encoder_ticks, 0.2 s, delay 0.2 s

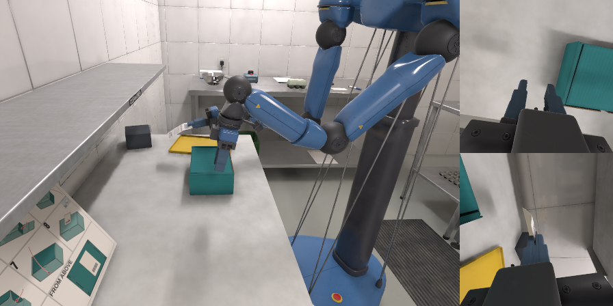R joints 8 -1 108 -3 -30 -88, 635 -303 1006, 96 -17 -22, 22 -2 98, 0. L joints -15 36 86 0 -111 -1, 636 67 1011, 19 -6 -98, -27 -96 0, 30. Torso joints 698. Base. Camera 872 739 1387, -33 -84 -43, -93 36 3
2142,2035,3277,2009,1711,1050,0,1879,2460,3029,2052,784,2042,30,698,0,0,2048

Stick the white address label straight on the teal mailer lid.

1955,1961,3300,1495,1727,1557,0,1879,2460,3029,2053,785,2042,30,698,0,0,2048
